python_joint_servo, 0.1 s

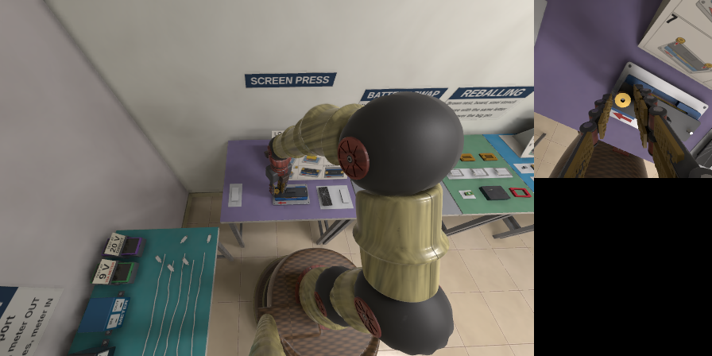R joints -15 -3 35 111 0 37 166, 442 111 765, -1 0 -100, 48 -88 0, 33. Torso joints 28. Camera 44 187 1505, 53 -4 -85, -8 -100 0
arm.servo_j([-0.260, -0.051, 0.613, 1.932, 0.005, 0.651, 2.898])
arm.gripper.move(0.033)
torso.move(0.028)

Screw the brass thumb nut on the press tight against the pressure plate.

arm.servo_j([-0.264, -0.049, 0.614, 1.931, -0.002, 0.651, 2.506])
